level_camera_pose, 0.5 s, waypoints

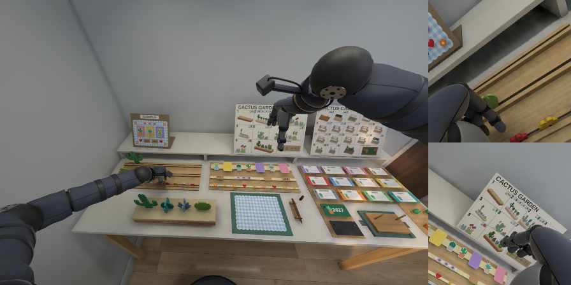R 184 260 339, 0 100 0, 8 0 100, 96, tips 15 -12 123, 21 106 124, 4 106 125, -13 107 122, -28 104 102. L -272 673 452, 3 100 0, 1 0 -100, 6, tips 15 -32 124, 15 -61 125, 6 -44 74, -10 -40 66, -21 -39 59. Base. Head 5 41. Camera 728, 0 66 75, 100 0 0
R546565335500600500508500600096t500500500i500500500m500500500r500500500l500500500 L432668363503600500501500400006t500500500i500500500m500500500r500500500l500500500 B500500500 E500500

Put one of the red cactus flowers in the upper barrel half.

L432674363504600499501499400006l499500499 E501501
